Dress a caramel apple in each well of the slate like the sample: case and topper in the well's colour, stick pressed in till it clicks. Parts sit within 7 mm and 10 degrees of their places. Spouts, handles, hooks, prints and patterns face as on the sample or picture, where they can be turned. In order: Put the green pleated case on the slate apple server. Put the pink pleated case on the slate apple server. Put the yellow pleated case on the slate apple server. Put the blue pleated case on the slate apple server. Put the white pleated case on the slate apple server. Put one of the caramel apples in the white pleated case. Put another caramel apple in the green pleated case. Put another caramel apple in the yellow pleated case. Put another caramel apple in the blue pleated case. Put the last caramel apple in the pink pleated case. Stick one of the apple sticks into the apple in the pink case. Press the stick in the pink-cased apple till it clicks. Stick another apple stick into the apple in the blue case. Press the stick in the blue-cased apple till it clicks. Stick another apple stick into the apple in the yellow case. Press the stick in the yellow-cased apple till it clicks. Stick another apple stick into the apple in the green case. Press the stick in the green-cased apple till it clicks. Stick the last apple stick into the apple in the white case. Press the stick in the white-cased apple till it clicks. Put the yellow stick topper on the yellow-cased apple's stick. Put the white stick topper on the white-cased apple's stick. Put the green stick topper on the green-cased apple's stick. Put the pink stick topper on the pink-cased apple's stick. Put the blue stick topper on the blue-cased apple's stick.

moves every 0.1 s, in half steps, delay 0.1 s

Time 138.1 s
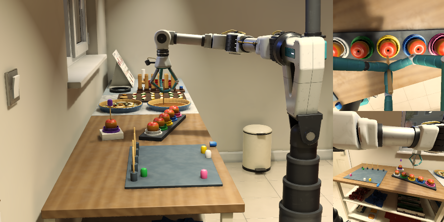C512 R498600802500600500575500566002t500493667i506504667m493504667e588534794

R548506640
R548512638
R547520634
R544526622
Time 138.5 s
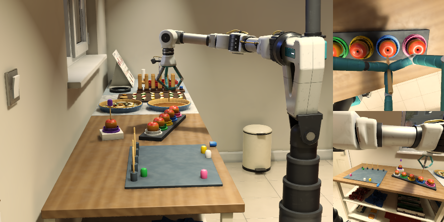C512 R505601824500600499575500566002t500493667i506504667m493504667e590534795

R533532593
R524532560
R513524531
R507512511
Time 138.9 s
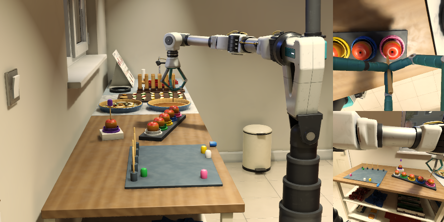C512 R509606839500600499575500566002t500493667i506504667m493504667e588535794

hold
hold
R504498496500500500500
hold
